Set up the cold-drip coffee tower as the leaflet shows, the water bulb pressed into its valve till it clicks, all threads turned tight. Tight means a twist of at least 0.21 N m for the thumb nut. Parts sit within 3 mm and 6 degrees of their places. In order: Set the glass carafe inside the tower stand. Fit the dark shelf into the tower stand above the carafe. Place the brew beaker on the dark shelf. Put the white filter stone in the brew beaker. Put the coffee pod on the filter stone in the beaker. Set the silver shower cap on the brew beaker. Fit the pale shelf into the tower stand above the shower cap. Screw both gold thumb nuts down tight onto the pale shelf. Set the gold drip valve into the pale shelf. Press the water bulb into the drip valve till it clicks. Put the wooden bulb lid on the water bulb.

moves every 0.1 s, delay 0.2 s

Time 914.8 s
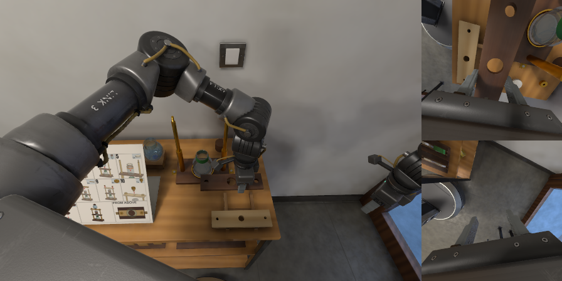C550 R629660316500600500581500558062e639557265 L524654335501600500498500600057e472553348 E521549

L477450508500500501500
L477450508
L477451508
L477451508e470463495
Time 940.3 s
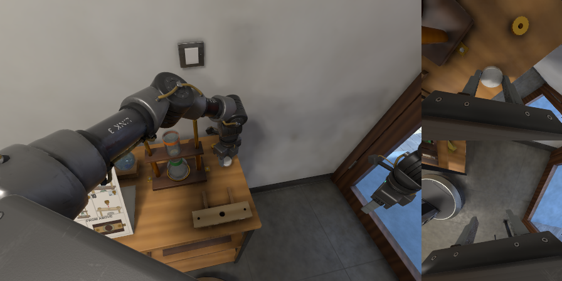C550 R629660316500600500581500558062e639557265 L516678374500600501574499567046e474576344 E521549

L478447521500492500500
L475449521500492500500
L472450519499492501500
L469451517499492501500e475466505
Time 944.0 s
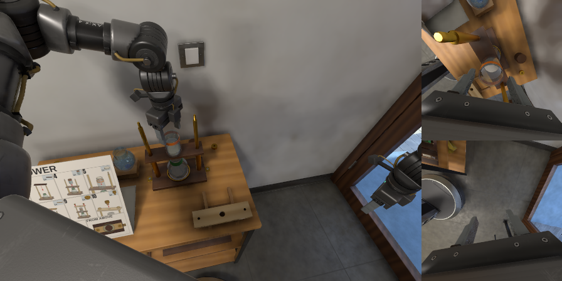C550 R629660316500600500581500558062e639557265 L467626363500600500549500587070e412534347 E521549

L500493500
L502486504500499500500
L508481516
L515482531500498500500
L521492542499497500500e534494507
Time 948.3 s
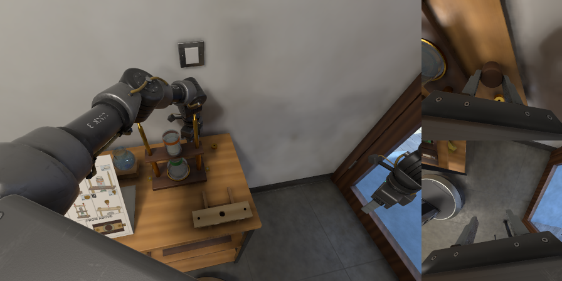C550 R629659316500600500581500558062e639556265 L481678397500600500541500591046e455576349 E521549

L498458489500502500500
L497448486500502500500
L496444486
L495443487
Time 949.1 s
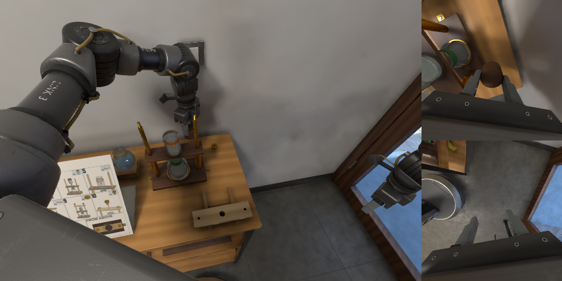C550 R629659316500600500581500558062e639556265 L479643389500600501543499590046e434547353 E521549

L493444484e486453491
L491448480e484454488
L488454473e479460486
L484469465499499501500e473474487
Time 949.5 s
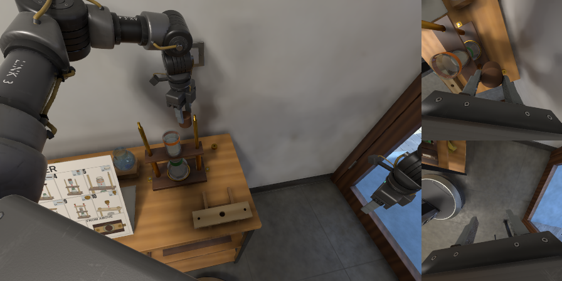C550 R629660316500600500581500558062e639557265 L476621383501600501542499591046e427530350 E521549

L481487458e468489489
L483500461499499500500
L487505471
L493505483
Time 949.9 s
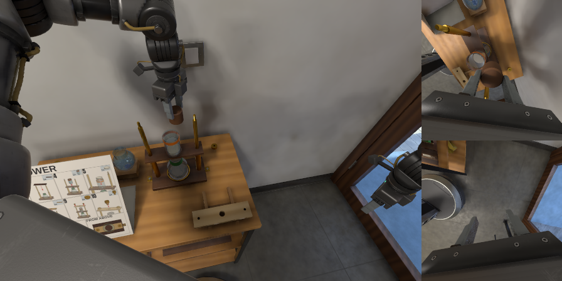C550 R629660316500600500581500558062e639557265 L470611369500600501542499591046e415523345 E521549

L498503491
L500502496
hold
hold
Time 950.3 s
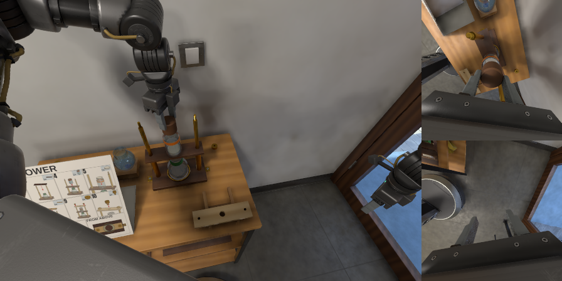C550 R629660316500600500581500558062e639557265 L467612362500600500541500591046e412524344 E521549

hold
L499504500
L500509500
L500512500
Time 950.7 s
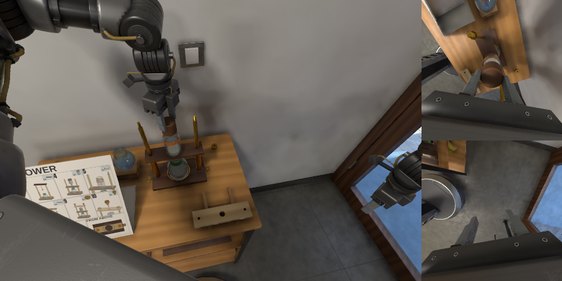C550 R629660316500600500581500558062e639557265 L467613362500600500541500591046e412525345 E521549

L500511500
L499509500
L499507500
L500504499
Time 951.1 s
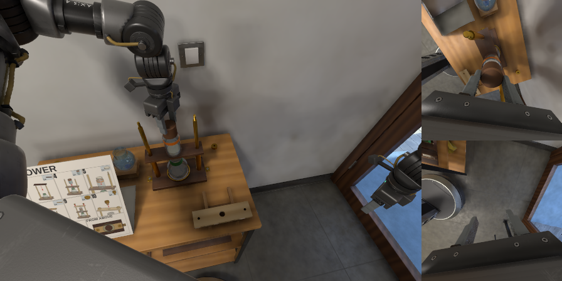C550 R629660316500600500581500558062e639557265 L467617362500600500541500591046e412527345 E521549

L500502499
hold
L500500500
hold
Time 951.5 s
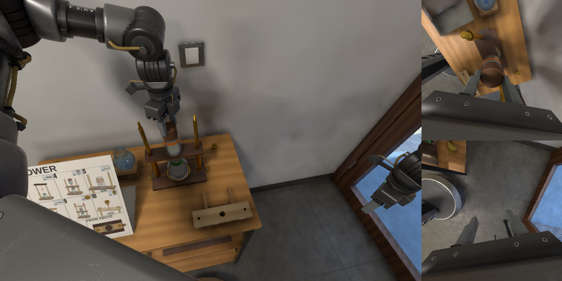C550 R629660316500600500581500558062e639557265 L467619362500600500541500591046e412528346 E521549

L500502500
L500506500
L500510500
L500512500
L500513500
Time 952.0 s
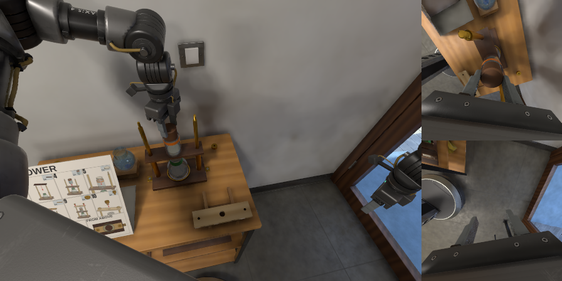C550 R629660316500600500581500558062e639557265 L467621362500600500541500591046e412530346 E521549

L500511499
L500507500
L500504500
hold
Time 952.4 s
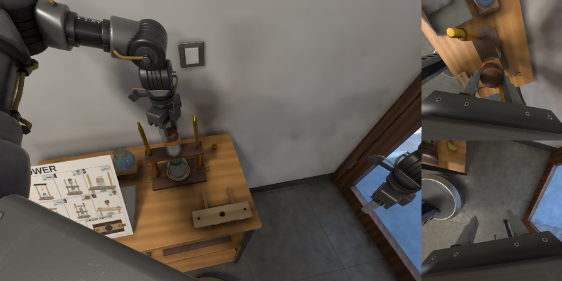C550 R629660316500600500581500558062e639557265 L467625362500600500541500591046e413533347 E521549

hold
hold
L500499499500500500534
hold
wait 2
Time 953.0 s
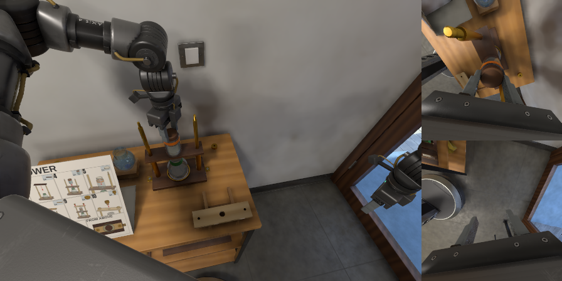C550 R629660316500600500581500558062e639557265 L467626362500600500541500591050e413533347 E521549

hold
hold
L499496500
L499489500e499490497
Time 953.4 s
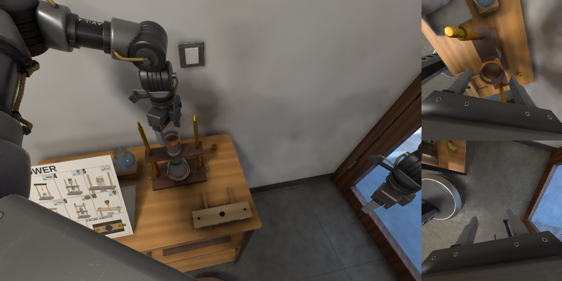C550 R629660316500600500581500558062e639557265 L467626362500600500541500591080e413533347 E521549

L491484497500498500500
L477482491500494500500
L461487488500492500500
L450494490500493500500
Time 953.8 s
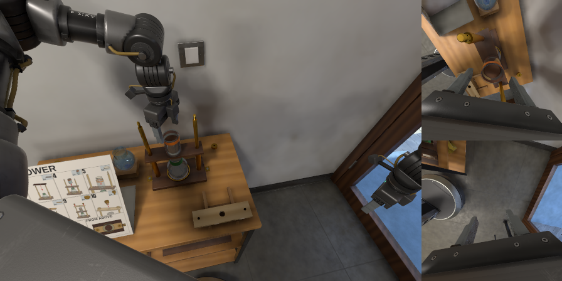C550 R629659316500600500581500558062e639556265 L464621361500600500540500592080e411530346 E521549

L445502495500495500500
L445508501e455510476
L447513505500500501500
L449518506500502501500
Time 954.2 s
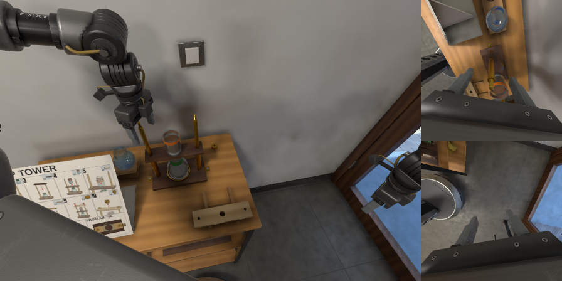C550 R629659316500600500581500558062e639556265 L445619359501600500531499595080e394531338 E521549

L450523504
L450527502500501500500
L451528501
L452529500
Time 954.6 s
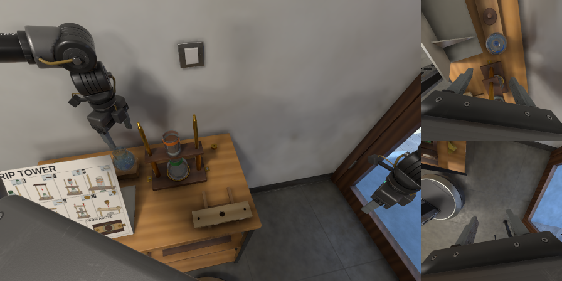C550 R629660316500600500581500558062e639557265 L422629361500600500533500594080e376540327 E521549

L453530499
L454530499
L454530499
Re499500500 L454530498e486519482
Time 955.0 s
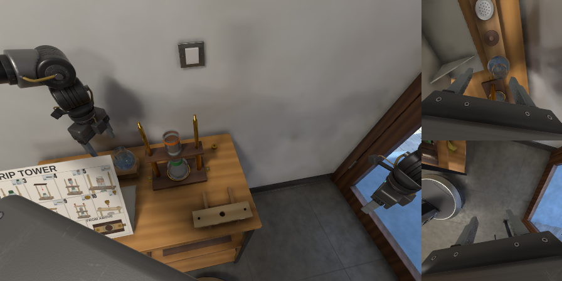C550 R629660316500600500581500558062e639557265 L403641361501600500533500594080e367547318 E521549

L453530497e488519482
L452531497
L454529498
L456528498
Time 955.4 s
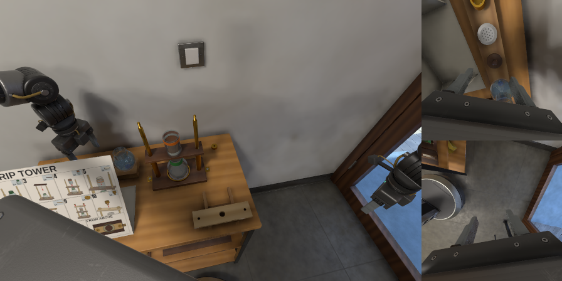C550 R629660316500600500581500558062e639557265 L384653360500600500533500594080e362554312 E521549

L463523497
L474516498
L485509499
L493504499
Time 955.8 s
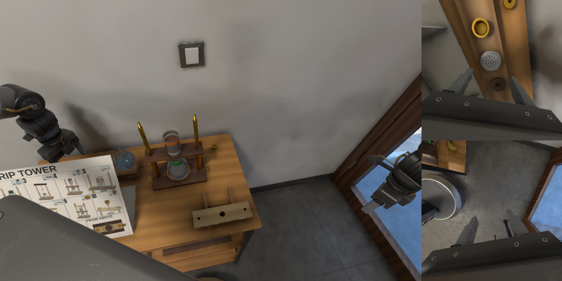C550 R629660316500600500581500558062e639557265 L370662360501600500533500594080e361557310 E521549

hold
hold
L500500500
hold
hold
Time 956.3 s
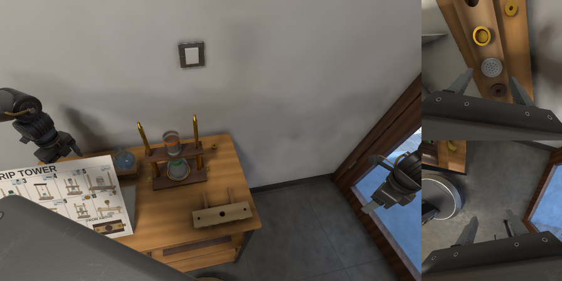C550 R629660316500600500581500558062e639557265 L367664360500600500533500594080e361557310 E521549

L501510499
L501519499
L500526500
L500526501
L500522500
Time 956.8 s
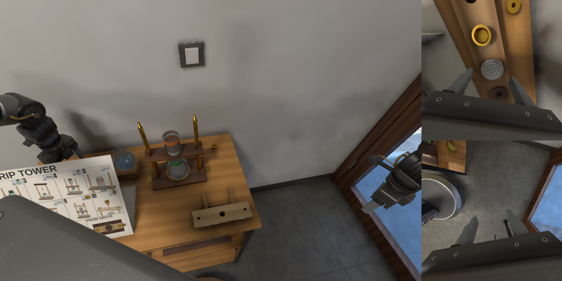C550 R629660316500600500581500558062e639557265 L367669359500600500533500594080e362559312 E521549

L500516499
L500509499
L500504500
hold
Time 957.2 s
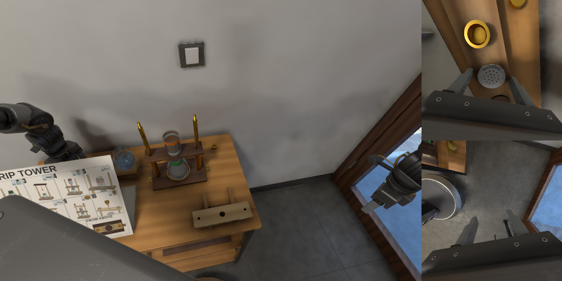C550 R629660316500600500581500558062e639557265 L367678359500600500533500594080e366563316 E521549

hold
hold
L500500499500500500460
L500500499500500500460
L500500499500500500460
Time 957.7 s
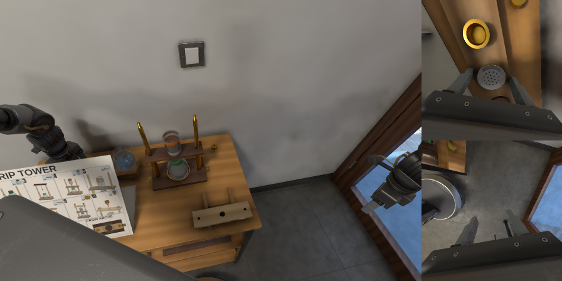C550 R629660316500600500581500558062e639557265 L367678360500600500533500594080e366563316 E521549

L500500500500500500460
L500500500500500500460
L500499500500500500490
L500495500500500500490
